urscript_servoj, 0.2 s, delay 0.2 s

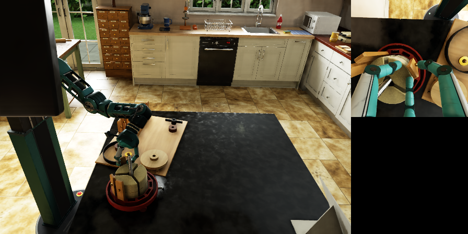R joints 10 48 52 -56 -106 -104, 547 -201 164, -23 -19 -95, 20 95 -24, 40, tips 0 -29 153, 25 14 153, -24 14 152. Torso joints 842. Base. Camera 977 -1010 952, -19 83 -53, 97 24 2
servoj([0.1676, 0.8425, 0.9057, -0.9757, -1.8469, -1.8228])
rq_move(185)
set_thumb([0.000, -0.029, 0.153])
set_index([0.025, 0.014, 0.153])
set_middle([-0.024, 0.014, 0.152])
set_torso([0.842])
set_base([0.000, 0.000, 0.0000])

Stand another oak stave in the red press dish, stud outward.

servoj([0.1614, 0.8564, 0.9704, -0.9959, -1.8953, -1.8949])
rq_move(182)
set_index([0.025, 0.015, 0.153])
set_middle([-0.026, 0.015, 0.153])
set_base([0.000, 0.000, -0.0001])
